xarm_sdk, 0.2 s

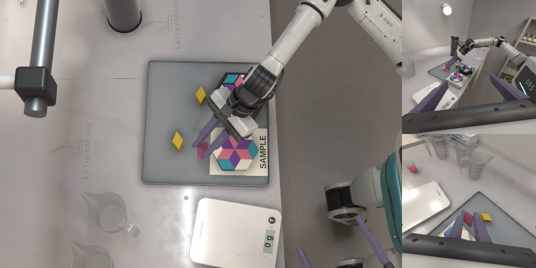R 594 -176 1007, 52 32 -79, 53 -85 0, 25. L 345 96 1184, 23 -91 -36, -88 -35 33, 128. Camera 635 259 2414, -3 -32 -95, -100 8 0
right.set_servo_cartesian([593.7, -175.7, 1006.9, 179.8, -37.7, 32.0])
right.set_gripper_position(168)
left.set_servo_cartesian([345.3, 96.2, 1184.4, 137.3, -61.0, -29.1])
left.set_gripper_position(850)

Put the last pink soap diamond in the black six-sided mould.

right.set_servo_cartesian([573.6, -211.0, 1012.3, 179.7, -37.6, 23.5])
right.set_gripper_position(136)
left.set_servo_cartesian([345.2, 96.0, 1184.5, 137.3, -61.0, -29.1])
